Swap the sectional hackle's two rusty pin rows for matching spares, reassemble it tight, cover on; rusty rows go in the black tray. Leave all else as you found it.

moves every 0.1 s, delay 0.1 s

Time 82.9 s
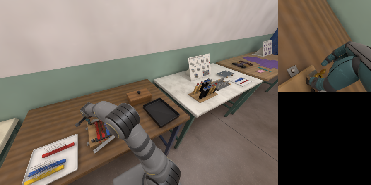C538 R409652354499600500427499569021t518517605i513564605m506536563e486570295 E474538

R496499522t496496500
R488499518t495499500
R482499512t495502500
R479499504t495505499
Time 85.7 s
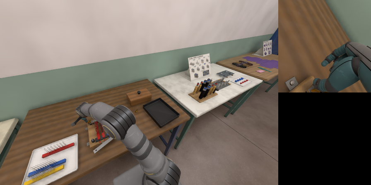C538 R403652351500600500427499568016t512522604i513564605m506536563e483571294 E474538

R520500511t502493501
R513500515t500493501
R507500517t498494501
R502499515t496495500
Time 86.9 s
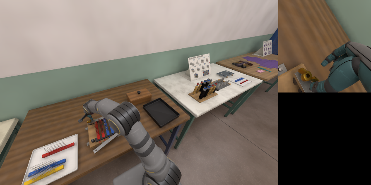C538 R408652358500600500427499569024t512514605i513564605m506536563e485572298 E474538

hold
R500499500
hold
hold
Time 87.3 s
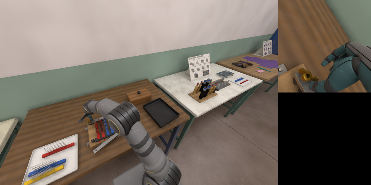C538 R408652358500600500427499568024t512514605i513564605m506536563e485572298 E474538

hold
R504500496t501503500i500498500
R507501491t501504499i500497500
R505501484t501508499i500493499m500500498
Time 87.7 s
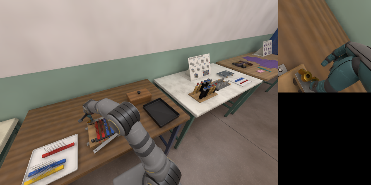C538 R409652357500600500427499568022t512515605i513563605m506536563e486571297 E474538

R501500481t500501500i499500500m499500500
R499500486t500504499i500496499m500500499
Rt500499500i500501500m500500501
R501500499
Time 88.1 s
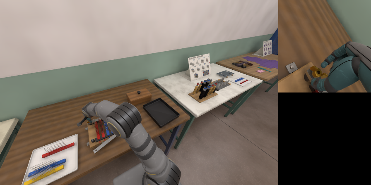C538 R409652352499600501427499568015t513520604i513559605m505536562e486569294 E474538

hold
hold
Rt500504500i500497500
hold
Rt500504500
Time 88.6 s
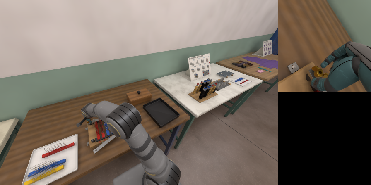C538 R409652352500600500427499568013t513521604i513558605m505536562e486569294 E474538

Rt500504500i500497500
hold
Rt500503500i500497500
Rt500503500i500497500
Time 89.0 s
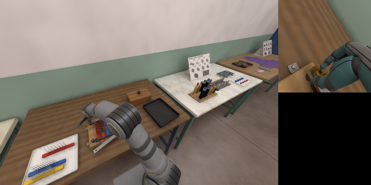C538 R409652352500600500427499568008t513525604i513555605m505536562e486569294 E474538

Rt500503500i500497500
Rt500503500i500497500
Rt500499500i500497500
Rt499498500i500496500
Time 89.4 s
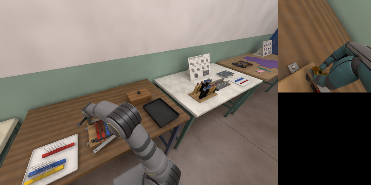C538 R409652352500600500427499568005t513527605i513553605m505536562e486569294 E474538

Rt500503499i500499499
Rt500509498i500496499m500500498
Rt501512497i501492497m500500497
R501499500i502491497
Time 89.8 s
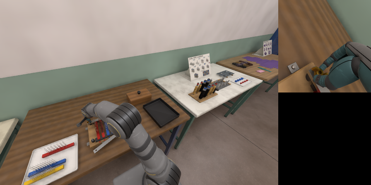C538 R409652352500600500427500568003t513528604i513551605m505537561e486569294 E474538

R500497500i502490497m500500497
Rm500500497
hold
Rt501510497i501491497m500500497
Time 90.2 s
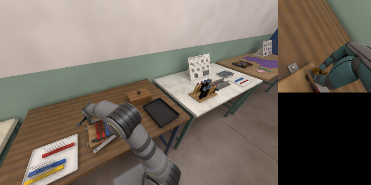C538 R409652352500600500427499568003t513528604i514551605m505537558e486569293 E474538

R501499501
R501499501499500500500
Rm500500498
hold
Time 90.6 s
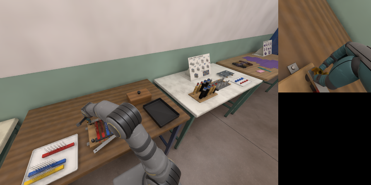C538 R409651352500600500427500569003t513528604i514551605m506537555e486569294 E474538

hold
Rt502510497m500500499
hold
hold
hold
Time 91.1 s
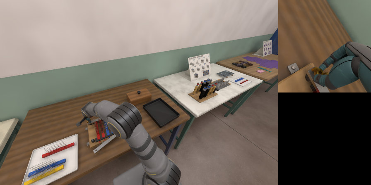C538 R409651352500600500427500568003t513528604i514551605m506537554e486569294 E474538

hold
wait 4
R501497500
R501494500
R502491497500501500500
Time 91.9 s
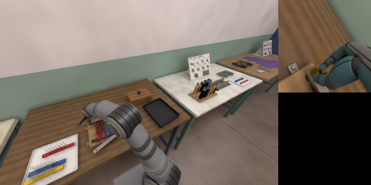C538 R409651352500600500427500568003t513528604i514551605m506537554e486569294 E474538

R503490493500503500500
R506494483500508500500
R508499475500513500500
R508506473500514500500
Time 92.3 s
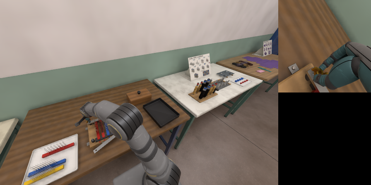C538 R410649348500600500431500572003t513528604i514551605m506537554e487566288 E474538

R507512477500512500500
R505517486
R503521494
R501520499500501499500
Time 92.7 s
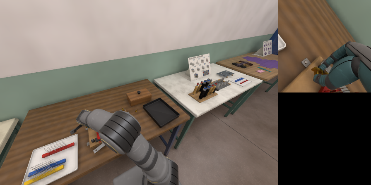C538 R412653341500600500441500580003t513528604i514551605m506537554e484566282 E474538

R500517501
R500510500
hold
hold
